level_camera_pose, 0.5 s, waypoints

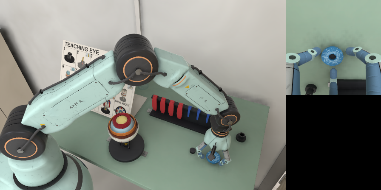R 226 819 494, 0 100 -1, -55 0 84, 64, tips 0 -40 147, 34 20 147, -34 20 147. Base. Camera 1646, -4 70 72, 100 6 0
R556705374500600499445500584064t500500500i500500500m500500500 B500500500

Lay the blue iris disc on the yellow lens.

R556705374500600499445500584046t500510500i492495500m508495500
